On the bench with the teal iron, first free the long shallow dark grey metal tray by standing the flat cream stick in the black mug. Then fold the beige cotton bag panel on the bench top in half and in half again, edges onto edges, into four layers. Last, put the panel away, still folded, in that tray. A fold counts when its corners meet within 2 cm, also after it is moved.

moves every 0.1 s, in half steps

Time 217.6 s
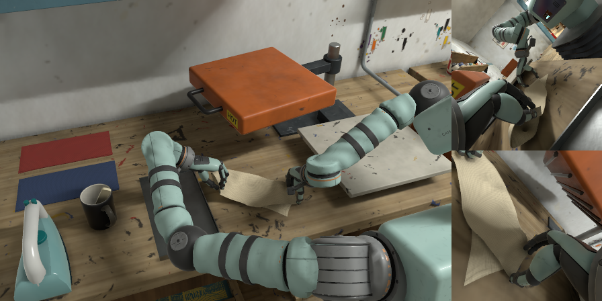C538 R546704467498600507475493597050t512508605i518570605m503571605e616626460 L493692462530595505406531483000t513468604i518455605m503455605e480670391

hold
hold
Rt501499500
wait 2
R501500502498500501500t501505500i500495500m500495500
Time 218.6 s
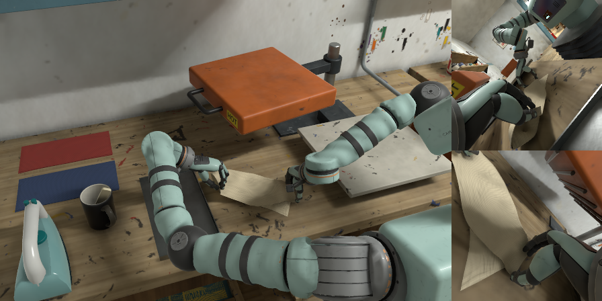C538 R545704468498600504475496597042t513511604i518566605m503566605e617627461 L493692462530595505406531483000t513468604i518455605m503455605e480670391

R500500504500500500500i500495500m500495500
R501500506t500505500i500495500m500495500
R501502506498500501500i500495500m500495500
R500502504t501505500i500495500m500495500
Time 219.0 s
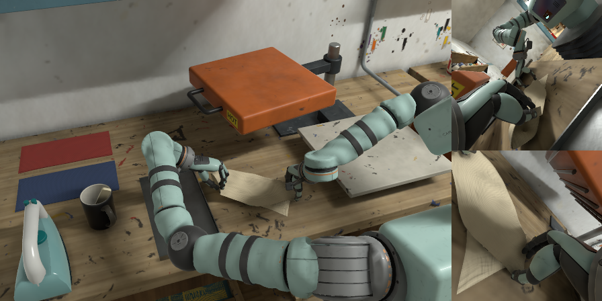C538 R545704469498600503475497597034t512513605i518560605m503559605e617627461 L493692462530595505406531483000t513468604i518455605m503455605e480669391

R500500504t501505500i500495500m500495500
R500500504499500498500t501505500i500495500m500495500
R502500503t500505500i500494500m500495500
R502500503t500506500i500494500m500495500
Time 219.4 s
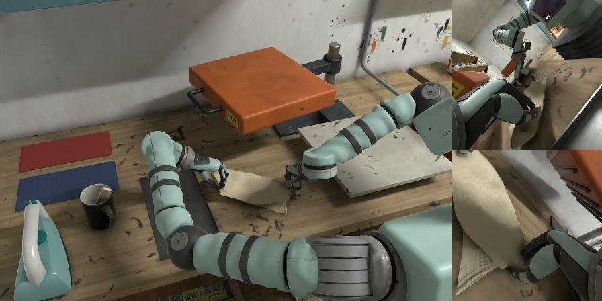C538 R545704470499600502475498597025t513517605i518555606m503554605e617628461 L493692462530595505406531483000t513468604i518455605m503455605e480670391

R502500503t500506500i500494500m500494500
R502500503t500507500i500493500m500494500
R502500503t500507500i500492500m500494500
Rt501508499i500491499m500494499
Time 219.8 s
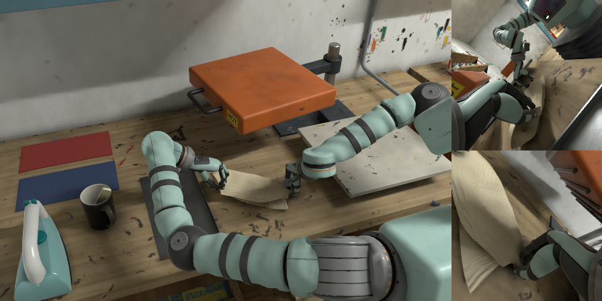C538 R544704471499600502475498597015t512521605i518550607m503547606e617628462 L493692462530595505406531483000t513468604i518455605m503455605e480670391

R503500501t501509500i500490498m500494500
Rt501504499i500494498m500494500
Rm500495500
Rt501506498i499496498m500499499
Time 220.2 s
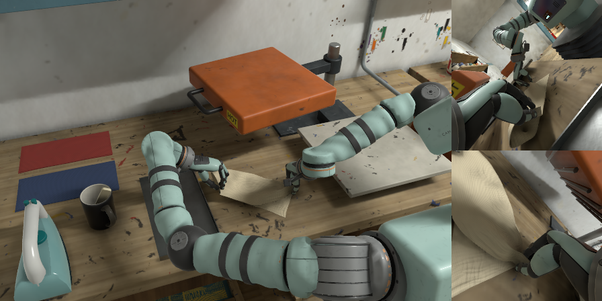C538 R544704472499600502475498597002t512526605i518541605m503540606e617628462 L493692462530595505406531483000t513468604i518455605m503455605e480670391

Rt501511498i499495498m500499499
Rt502515496i499494497m501498498
hold
R502496499i500493497
